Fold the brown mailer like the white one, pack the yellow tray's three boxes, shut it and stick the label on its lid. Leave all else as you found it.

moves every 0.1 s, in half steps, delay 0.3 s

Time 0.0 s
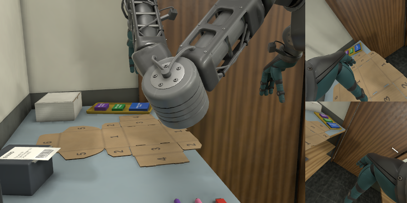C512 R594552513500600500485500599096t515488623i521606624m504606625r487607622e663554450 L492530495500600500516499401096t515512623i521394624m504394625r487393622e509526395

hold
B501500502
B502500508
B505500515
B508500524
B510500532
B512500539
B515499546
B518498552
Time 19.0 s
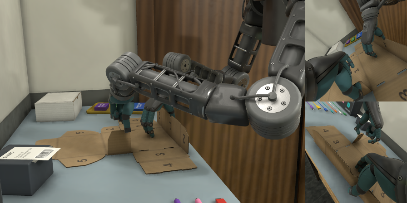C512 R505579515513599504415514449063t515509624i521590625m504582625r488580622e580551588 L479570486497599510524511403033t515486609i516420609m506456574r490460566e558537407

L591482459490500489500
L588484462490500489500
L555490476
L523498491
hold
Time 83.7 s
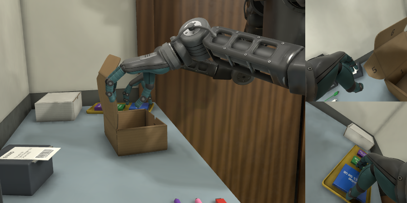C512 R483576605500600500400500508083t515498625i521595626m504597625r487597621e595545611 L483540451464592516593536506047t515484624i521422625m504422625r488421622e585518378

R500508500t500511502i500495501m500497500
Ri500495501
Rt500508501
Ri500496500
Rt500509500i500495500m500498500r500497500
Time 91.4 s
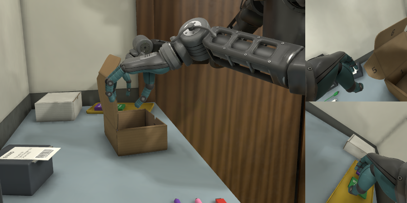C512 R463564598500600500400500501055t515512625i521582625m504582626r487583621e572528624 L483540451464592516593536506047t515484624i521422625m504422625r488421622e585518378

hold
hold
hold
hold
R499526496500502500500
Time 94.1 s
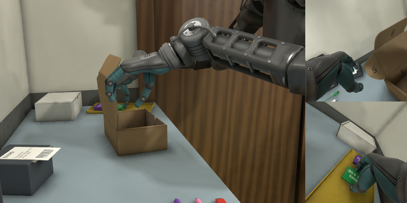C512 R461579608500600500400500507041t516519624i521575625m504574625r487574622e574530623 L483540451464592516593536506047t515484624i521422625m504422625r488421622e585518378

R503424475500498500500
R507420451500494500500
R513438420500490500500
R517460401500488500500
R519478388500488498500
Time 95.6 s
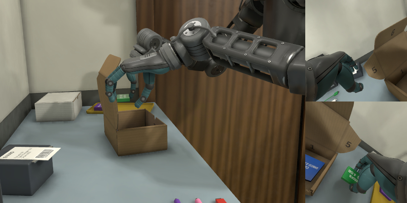C512 R472557547499600500401499485041t515518624i521574625m504574625r487574622e563535609 L483540451464592516593536506047t515484624i521422625m504422625r488421622e585518378

R525502388500488500500
R525502388500488500500e474504439
R524502396500488500500
R516500435
hold
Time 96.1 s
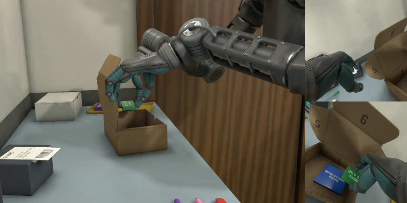C512 R478557518499600500403499475041t515518624i521574625m504574625r488574621e557539593 L483540451464592516593536506047t515484624i521422625m504422625r488421622e585518378

R500500500
hold
R500506500
R500534500
R500564502
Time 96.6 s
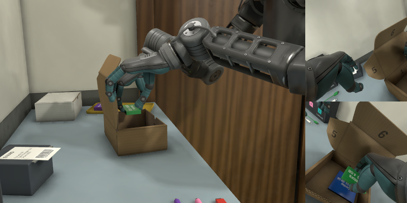C512 R481557506499600500404499471041t515518624i521574625m504574625r488574621e553539584 L483540451464592516593536506047t515484624i521422625m504422625r488421622e585518378

R502576502
R500570502
R500550500
R500528500t500509499i500495499m500497499r500499500
R500512500t500503500i500498500m500499500
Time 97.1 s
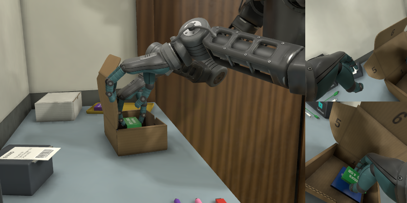C512 R481570506500600500404500471041t515518624i521574625m504574625r488574621e557541585 L483540451464592516593536506047t515484624i521422625m504422625r488421622e585518378

Rt500499500i500501500m500501500r500501500
Rt500497500i500504500m500504500r500503500
Rt500496500i500505500m500505500r500505500
hold
Rr500504500
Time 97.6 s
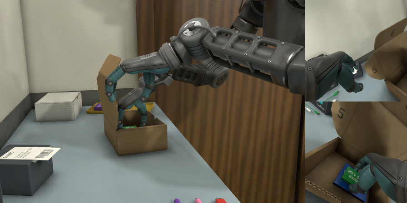C512 R481575506499600500404499471044t515516624i521576625m504575625r488574621e559543585 L483540451464592516593536506047t515484624i521422625m504422625r488421622e585518378

Rm500501500
hold
R500494500
R500482500
R498448500
R497420504t500497500i500504500m500503500r500504500
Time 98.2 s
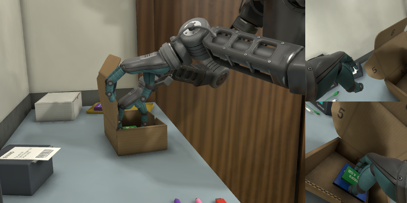C512 R481575506499600500404499471052t515513624i521580625m504580625r487580621e559543585 L483540451464592516593536506047t515484624i521422625m504422625r488421622e585518378

R492422531500502500500
R486444562500506500500m500503500e489482540
R482472589500510498500
R477490600500510498500
R477500602500510500500
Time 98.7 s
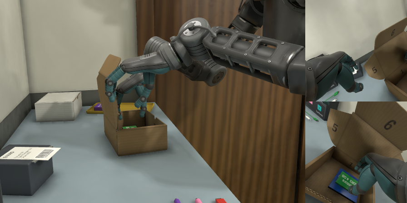C512 R480562509499600500404499471057t515511624i521583625m504582625r487583621e556540586 L483540450463592516593536506047t515484624i521422625m504422625r488421622e585518378

R477500600500512500500
R475502600500512500500
R471502601500512500500
R467504601500510500500
R465506602500510500500
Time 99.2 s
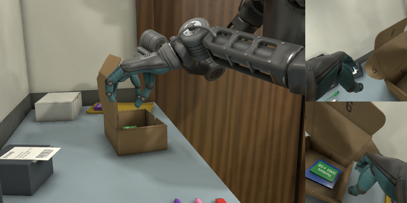C512 R475558534500600500402500480059t515510624i521584625m504584625r487584621e559537601 L483540451464592516593536506047t515484624i521422625m504422625r488421622e585518378

R459508602500510500500
R455508601500510500500
R453508601500510500500
R453508599502510500500
R451510599502510502500
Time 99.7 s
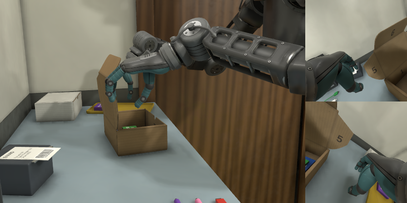C512 R466559561500600500401500490059t515510624i521584625m504584625r487584621e564533612 L483540451464592516593536506047t515484624i521422625m504422625r488421622e585518378

R451508599500510502500
R451510601500510500500e484474514
R451508599500510500500
R451510599500510502500
R456510593500510502500
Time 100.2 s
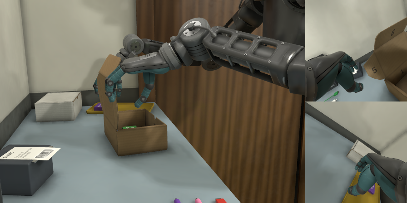C512 R453562587500600500400500499059t515510624i521584625m504584625r487584621e562529617 L483540451464592516593536506047t515484624i521422625m504422625r488421622e585518378

R473506558
hold
R500500500
hold
R500504500
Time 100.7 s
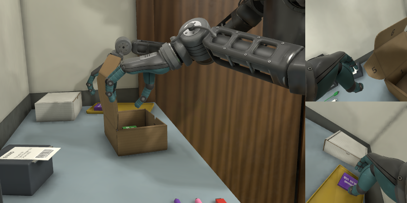C512 R442564610500600500400500507059t515510624i521584625m504584625r487584621e556523617 L483540451463592516593536506047t515484624i521422625m504422625r488421622e585518378

R500526498
R504550497
R506554497
R504544499t500501500r500497500
R502530500t500506500i500497500m500499500
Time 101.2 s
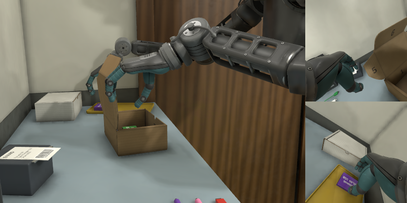C512 R441566610499600500400499506059t515510624i521584625m504584625r487584621e556523617 L483540451464592516593536506047t515484624i521422625m504422625r488421622e585518378

R504520499t500504500i500496500m500496500r500496500
R504514499t500504500i500498500m500499500
R502512500t499500500i500498500m500497500
R500512500t500504500i500498500m500499500r500496500
R500514500t500506499i500496500
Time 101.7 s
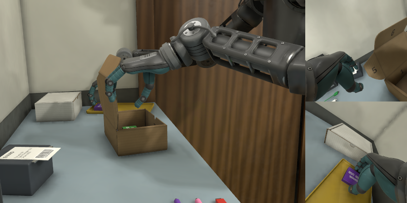C512 R443577610499600500400499507053t515514624i521581625m504582625r487581621e557526615 L483540451464592516593536506047t515484624i521422625m504422625r488421622e585518378

Rt500499500i500499500m500499500r500501500
hold
Rt500499500m500495500r500500501
Rr500499500
R500500500m500495500r500499500
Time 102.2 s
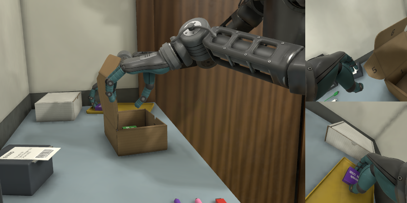C512 R442579610499600500400499506049t515515624i521579625m504580625r487579621e557526614 L483540451464592516593536506047t515484624i521422625m504422625r488421622e585518378

Rt500505500i500497500m500501500r500499499
Rt500511499i500495500m500500499r500499500
Rt501515498i500493499m500498499r500498500
Rt500512498m500496499
Rt500513498i500492499m500494499r500498500
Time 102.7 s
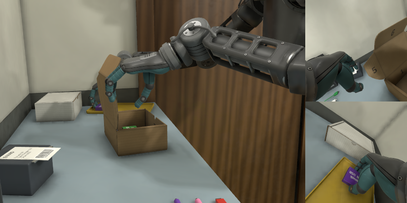C512 R442579610499600500400499507049t515514624i521578625m504577625r488578622e557526614 L483540451464592516593536506047t515484624i521422625m504422625r488421622e585518378

hold
Ri500492499r500498500
hold
R500496500
R502472498
R503446494
R511426480500496500500
R525424458500494498500
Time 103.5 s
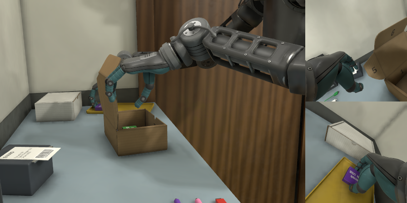C512 R442579610499600500400499507045t515517624i521577625m504577625r487577622e557526615 L483540451464592516593536506047t515484624i521422625m504422625r488421622e585518378

R537440432500492498500
R543462414500490500500
R546480403500488500500
R545488401500490498500
R545492399500490498500e509514491
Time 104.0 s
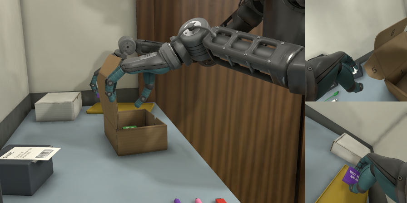C512 R447562602500600500400499503045t515517624i521577625m504577625r487577622e560525619 L483540451464592516593536506047t515484624i521422625m504422625r488421622e585518378

R545492399500490500500e507514489
R545492399500490500500
R545492397498490498500
R540494396498490498500
R539496396500490500500
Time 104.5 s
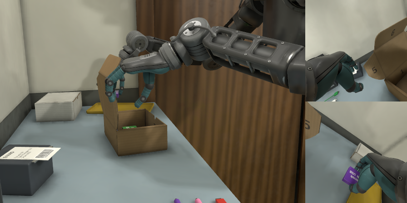C512 R459558576499600501400499493045t515517624i521577625m504577625r487577622e563529617 L483540451464592516593536506047t515484624i521422625m504422625r488421622e585518378

R536496394500490500500
R532498395500490500500
R528500393500488500500
R526500394500488500500
R526502392500488500500
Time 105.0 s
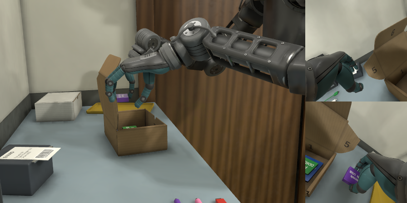C512 R469557551499600500401499485045t515517624i521577625m504577625r487577622e562535608 L483540451464592516593536506047t515484624i521422625m504422625r488421622e585518378

R524504392500490500500e474508441
R524502392500490500500e474504439
R523500400500490500500
R516502437
R505502477
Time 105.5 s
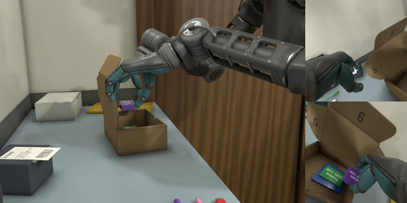C512 R478557520499600500403500475045t515517624i521577625m504577625r487577622e556538593 L483540451464592516593536506047t515484624i521422625m504422625r488421622e585518378

hold
R498498502t499513498r500497499
hold
hold
R500528500
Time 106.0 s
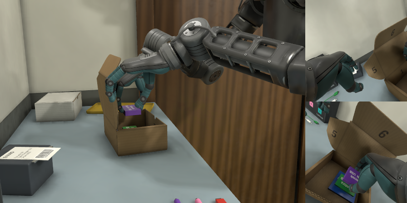C512 R481557506500600500404500471045t515517624i521577625m504577625r487577622e553539585 L483540451464592516593536506047t515484624i521422625m504422625r488421622e585518378

R500556500
R502564502
R502552502
R500534502
R500522500t499510499i500494500m500497500r500499500
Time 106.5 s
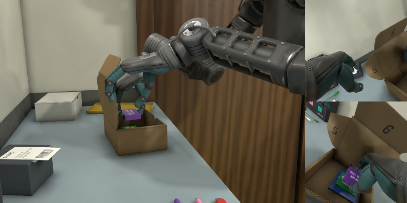C512 R481563506500600500404500471045t515517624i521577625m504577625r487577621e555540585 L483540451464592516593536506047t515484624i521422625m504422625r488421622e585518378

R500510500t500503500i500498500m500499500
Rt500499500i500501500m500501500r500501500
Rt500497500i500504500m500503500r500503500
R500500500t500496500i500505500m500505500r500505500
Rt500497500
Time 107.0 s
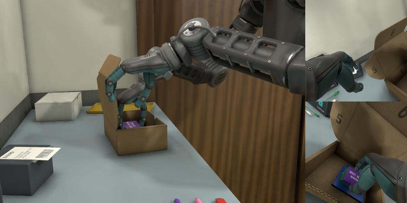C512 R481571506500600500404500471046t515516625i521577626m504577625r487577621e558542585 L483540451464592516593536506047t515484624i521422625m504422625r488421622e585518378

Ri500501500m500502500
hold
hold
R500494500
R500482500
R498450502
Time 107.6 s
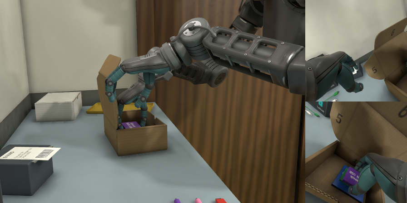C512 R481571506500600500404500471055t515512625i521582626m504582625r487582621e558542585 L483540451464592516593536506047t515484624i521422625m504422625r488421622e585518378

R495424511t500501500r500497500
R489428542499496504500t500506500i500497500m500499500e487482536
R486452573497494508500t500503500m500496500e507484566
R482474593495494511500t500505500m500498500
R482484595493494511500t500500499m500498500
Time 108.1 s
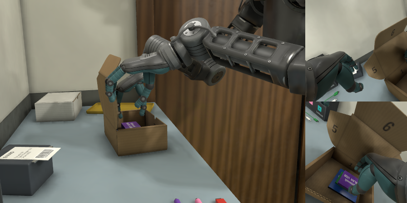C512 R480560508499600499405499470055t515512625i521581626m504582625r487581621e555540585 L483540451464592516593536506047t515484624i521422625m504422625r488421622e585518378

R481488595493494511500t500499500
R479486598495494509500
R473484597495492511500t500499500
R465480587491492511500
R454472563485488510500
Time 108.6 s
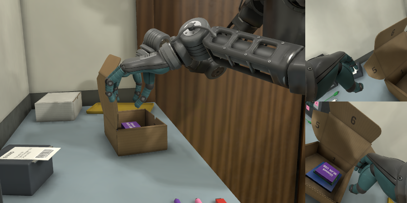C512 R476554529490599495407489466048t515516624i521579626m504579625r487579621e561537604 L483540451464592516593536506047t515484624i521422625m504422625r488421622e585518378

R440462532481482511500
R426452504477478511500
R421452486475480509500 L494498499
R425460468484486514500 L470498504491496507500
R429472455495494523500 L443496510482494515500
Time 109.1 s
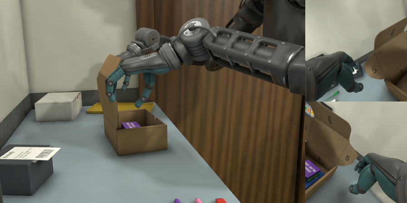C512 R465547548482597484413476458049t515515624i521579626m504579625r487579621e565530617 L483540451464592516593536506047t515484624i521422625m504422625r488421622e585518378

R436484446504502528500 L430492517478494519500
R442490447506506529500 L431492515480494517500
R467496462505504522500 L457496508487496510500
hold
hold
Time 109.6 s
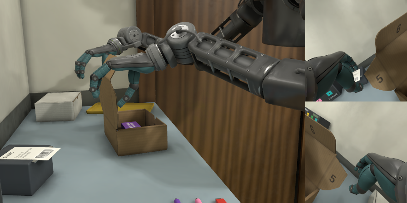C512 R443538537466590473423457453049t515515624i521579626m504579625r487579621e553528608 L471539453454589503589546504047t515484624i521422625m504422625r488421622e577526385

hold
R505502491 L500500512500502502500
R510502483500498500500 L501500522
R518504483 L507500523500500500500
R519502491500502500500 L513500518500498500500
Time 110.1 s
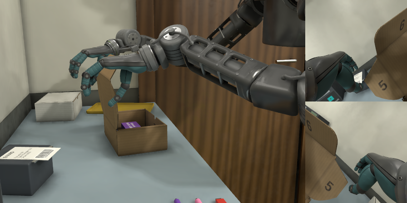C512 R440537534460588475426452453049t515515624i521579626m504579625r487579621e551529604 L467539453452588499587548504047t515484624i521422625m504422625r488421622e573529389

R524502495500508500500 L516500516500494500500
R528500496500512500500 L522502517500490500500
R534500497500516498500 L529502518500484500500
R538502497498518498500t505501501 L533502522502480500500t504500501e497530537
R543502492496518499500t507502501 L537504531506480499500t507500501e497532541
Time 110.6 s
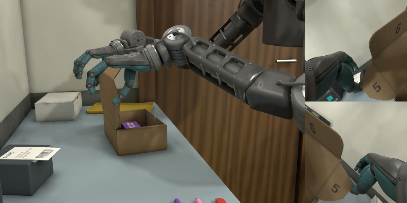C512 R445538532459588476425452455049t512514624i521579626m504579625r487579621e554532603 L470539458451587498587549505048t512485624i521422625m504422625r488421622e572532392

R545502488494516499500t510503501 L535504536508484501500t510499501
R533502488t511503501 L524502525t512498501
R513504492498504498500t511503501 L510502511502496500500t510499501
Lt507499500
Rt507502500 L498502500500498500500
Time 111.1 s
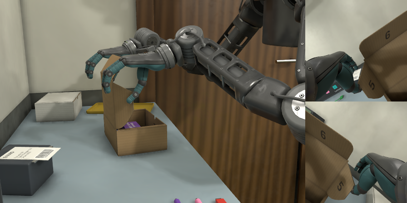C512 R455538532457588480419452467049t511514624i521579626m504579625r487579621e562539601 L478539464451587494585549519048t512485624i521422625m504422625r488421622e573539400

hold
Rt504501500 Lt502500500
R499500496t502500500
R503500494498498500500 L498502502502502500500t501501500
R516504484492488497500t501500500 L503504520508512503500t500501500
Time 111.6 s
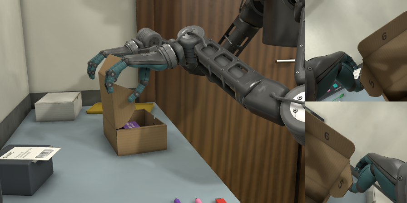C512 R456538531457588480418453468047t518517625i521579626m504579625r487579621e563540601 L479539465452587493585549520047t518484624i521422625m504422625r488421622e573540402

R527508474485478492500t500500499 L509508535515522504500t500501500
R529508476482472488500 L509508537518528502500t500501500
R519506479484470488500 L504504528520530499500
R510504485485470490500t500499500 L498502518520530499500t500500501
R507502489486470488500 L498502512518530498500t501499500e510462452
R505502489486470486500 L498502512518532498500e504456451
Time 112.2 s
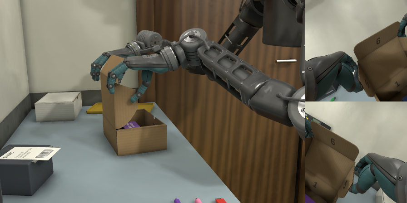C512 R460539527463588469420453462048t517516624i521579626m504579625r487579621e564538605 L480540470450587505586548514048t517485624i521422625m504422625r488421622e576539399

R503502490486470488500e473476508 L496502513518532498500i501500500e500456456
R503504490486470488500t502502501 L495504511518532498500t502497500
R505506491486468488500t502503501 L498506512518530498500t502496500
R509510489486470488500 L500510512518528498500t501495500i500502500m500501500r500506500
R511516490487474490500 L504516512514526500500t501491499i500505500m500502500
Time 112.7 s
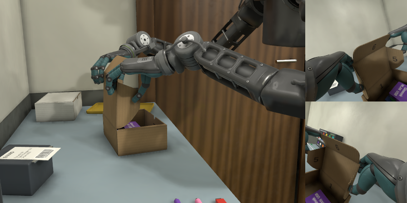C512 R463540523486585449429456445050t515513624i521579626m504579625r487579621e558532609 L480541476459584535589545496051t514487624i521421625m504422625r488421622e578529387

R520524497490484501500t502504500 L514524512507516507500t501489499i500506500m500503500
R529532504492494513500i500499500 L526534511500506516500t501491499m500502500
R536542509492500519500t501503499 L534544514495502521500t501495500m500502500r500503500
R531546508493500523500 L530548512493500523500t500499500
R521546503493500523500t500501500 L519548508493498521500t500501500
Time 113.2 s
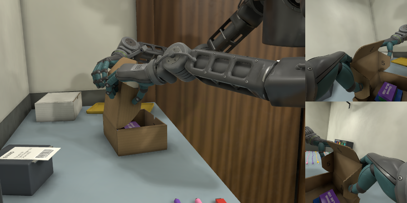C512 R466543520505579439441453434049t516515625i521579626m504579625r487579621e555532605 L481544479468578553586548481044t515482624i521423625m504424625r488426622e578521381

R512544502495500521500 L512546502492498519500t500502500i500502500
R508536501494500515500 L507538495494500515500
R504524497495500511500 L504528487495500511500i500501499
R502514498t499500500 L500522488t500501500
R498502500500500502500t500494500i500505500m500505500r500505500 L501518494498498502500i500501500
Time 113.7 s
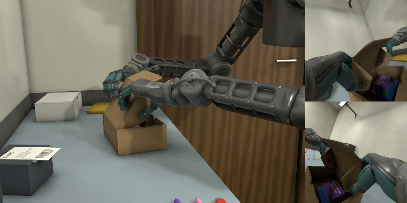C512 R472554522490575435451439437047t516516624i521579626m504579625r487579621e567540605 L487555481455574550576562478041t515481624i521424626m504425625r488429622e592532389

R490480513t500489499i501510499m500509500r500509500 L500516498m500499500
R481460525t500488499 L500520498
R487448524505508495500t501491500i500504500m500504500 L498518500
R500448516513518490500t500498500 Lt499504501
R513448506518524487500t500502500
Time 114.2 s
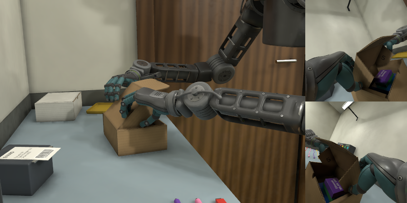C512 R472556523487574434454436438058t514510624i521584625m504583625r487584621e569541604 L488559479451572549572565477041t515480623i521422626m504425625r488429622e597535391

R516446502520526485500
R518444498520526485500e487462542
R518448498518526485500
R519452493518528485500
R519458489520528485500
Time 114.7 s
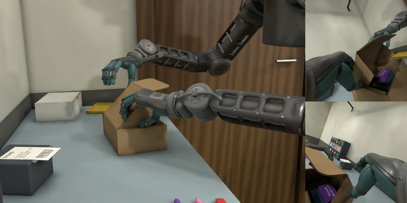C512 R472542527484582445440448439068t515505624i521588625m504587625r487588621e567534614 L488560479451572549572565477040t516477623i521420626m504425625r488429622e597535392

R521464479522526485500
R526472466522526485500
R535486445524524485500
R539498430526522484500
R542506420526522484500
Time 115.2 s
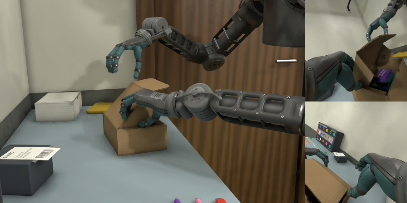C512 R476532525484591462423465447067t515505624i521588625m504587625r487588621e561529615 L488560479451572548572565477040t516477623i521420626m504425625r488429622e597535392

R543510417526522486500
R543514416526522486500
R540512422524520487500e447478404
R526508452515512490500e464476442
R508502485
